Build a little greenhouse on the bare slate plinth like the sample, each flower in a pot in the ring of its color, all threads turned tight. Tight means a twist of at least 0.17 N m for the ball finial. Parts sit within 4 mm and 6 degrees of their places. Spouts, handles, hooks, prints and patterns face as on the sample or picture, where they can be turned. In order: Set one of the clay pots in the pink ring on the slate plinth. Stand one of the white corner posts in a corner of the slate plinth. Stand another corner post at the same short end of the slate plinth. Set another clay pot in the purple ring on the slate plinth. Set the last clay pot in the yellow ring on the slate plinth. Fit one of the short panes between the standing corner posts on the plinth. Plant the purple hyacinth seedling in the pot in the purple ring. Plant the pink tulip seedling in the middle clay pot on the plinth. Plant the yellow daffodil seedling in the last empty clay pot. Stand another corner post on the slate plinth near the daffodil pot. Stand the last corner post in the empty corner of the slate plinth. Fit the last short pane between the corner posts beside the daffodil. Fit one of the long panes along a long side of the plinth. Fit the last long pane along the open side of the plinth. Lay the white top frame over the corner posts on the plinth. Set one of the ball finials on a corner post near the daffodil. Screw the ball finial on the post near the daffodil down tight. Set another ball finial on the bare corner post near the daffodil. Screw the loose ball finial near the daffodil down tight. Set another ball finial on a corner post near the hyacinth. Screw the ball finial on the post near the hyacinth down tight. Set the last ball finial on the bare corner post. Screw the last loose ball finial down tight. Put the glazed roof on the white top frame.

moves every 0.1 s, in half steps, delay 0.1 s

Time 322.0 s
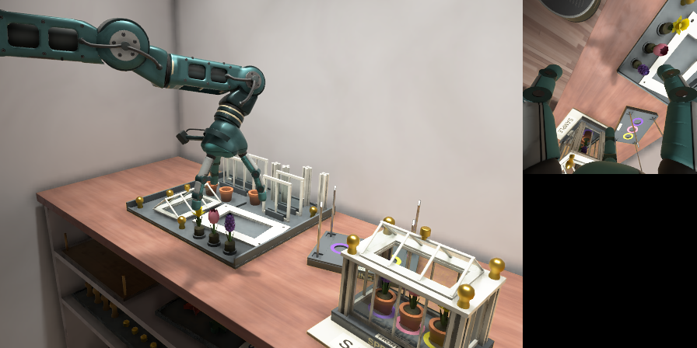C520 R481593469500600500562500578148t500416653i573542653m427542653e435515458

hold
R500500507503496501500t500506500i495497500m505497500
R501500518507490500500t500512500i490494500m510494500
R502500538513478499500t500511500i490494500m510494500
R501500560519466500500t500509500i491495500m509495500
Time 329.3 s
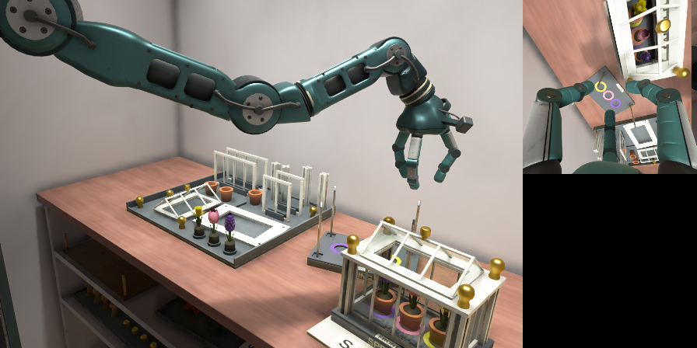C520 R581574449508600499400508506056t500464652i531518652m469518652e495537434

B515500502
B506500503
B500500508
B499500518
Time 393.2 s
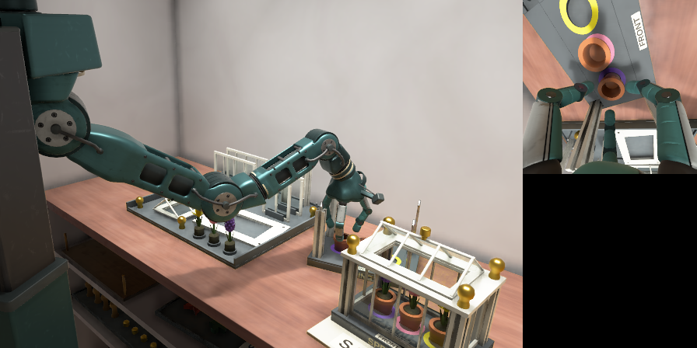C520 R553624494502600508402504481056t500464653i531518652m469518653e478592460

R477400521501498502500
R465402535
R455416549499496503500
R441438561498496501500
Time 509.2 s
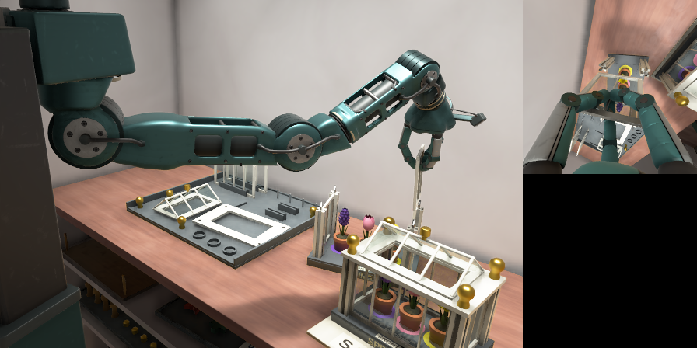C520 R591576475510597523420522444003t500491650i507504651m488507653e515554437

R506500494
R502500499
hold
hold
hold
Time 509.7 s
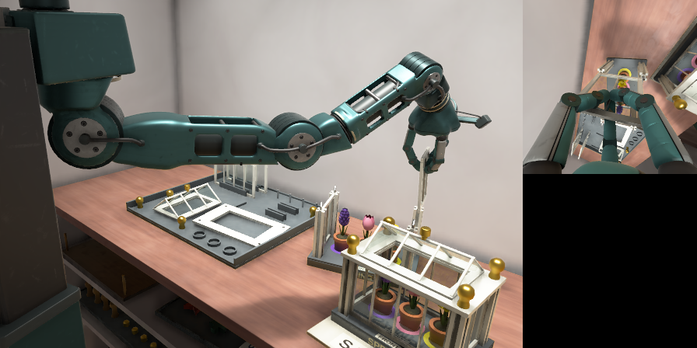C520 R593576474511597523420522445003t500491650i507504651m488507653e515554437

hold
R498506501502500503500
R498514501504498507500
R502524499505496509500
R502532499505494509500
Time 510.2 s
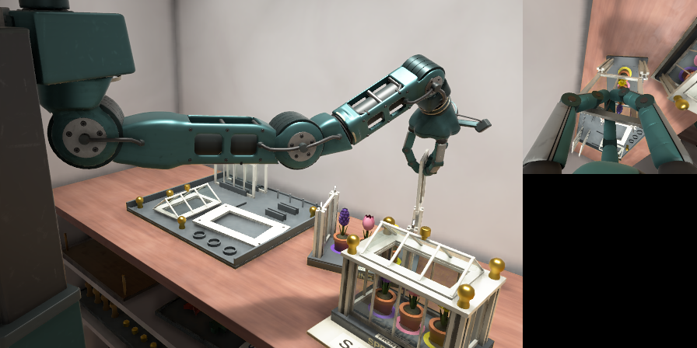C520 R592579474507597525419520444003t500491650i507504651m488507653e515553436

R499530498504496507500
R499520498
R500510500
hold
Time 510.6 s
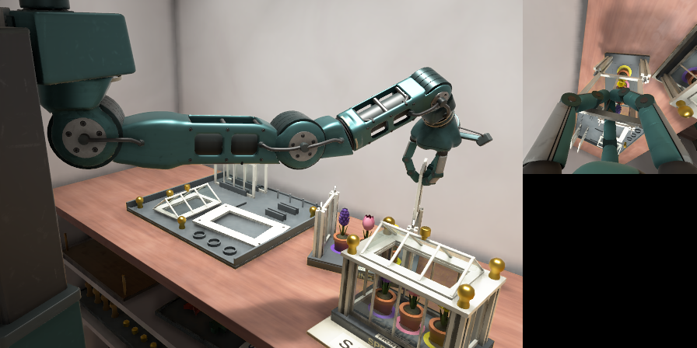C520 R592584474503596527420518443003t500491650i507504651m488507653e516552435

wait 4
R499500498
R499502498
R502504499
R500508500
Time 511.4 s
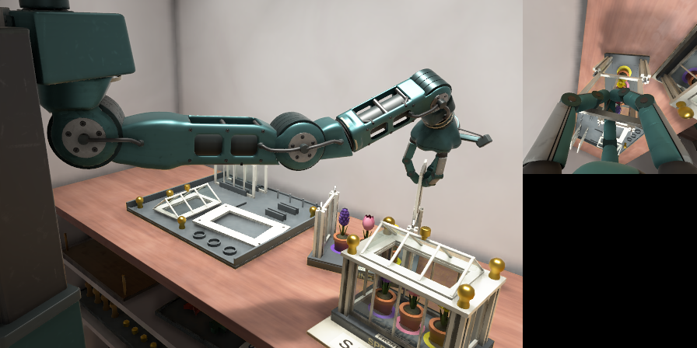C520 R592584474503596527420518443003t500491650i507504651m488507653e516553434

R500510500498500501500
R500510500
R500504500
hold
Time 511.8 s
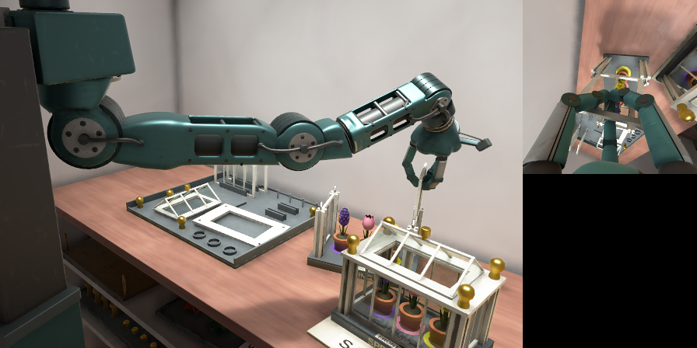C520 R593586474502596526420518443003t500491650i507504651m488507653e516553435

hold
hold
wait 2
R500510500502498499500
R500524500
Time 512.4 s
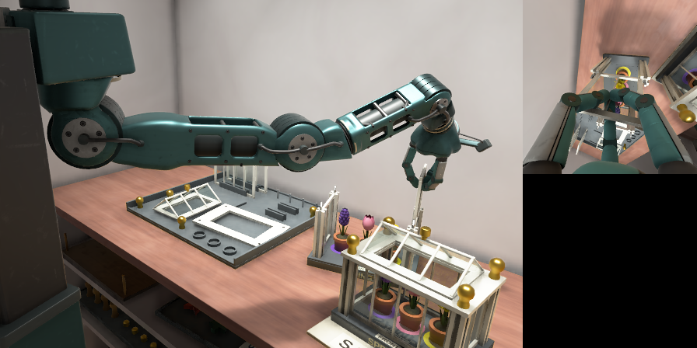C520 R593587474503596526420518443003t500491650i507504651m488507653e515554435

R500544500
R498560501501500502500
R498574501
R500578500
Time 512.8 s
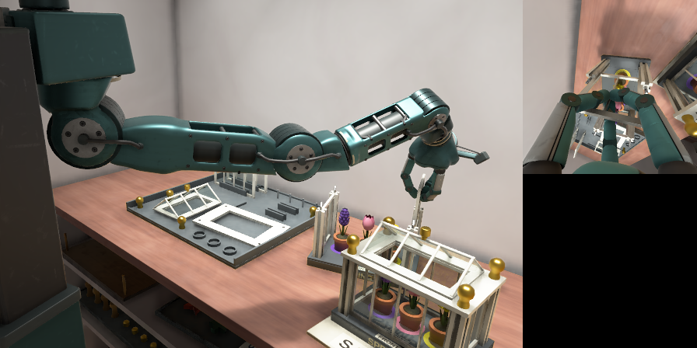C520 R593595474502596527420518442003t500491650i507504651m488507653e515559434

R500574500
R500562500
R500548500
R498536501
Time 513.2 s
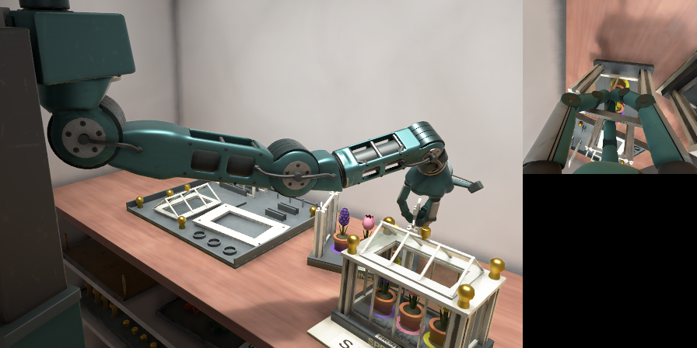C520 R593610474502596527420518442003t500491650i507504651m488507653e513566434

R500524500
R500514500
R500506500
hold
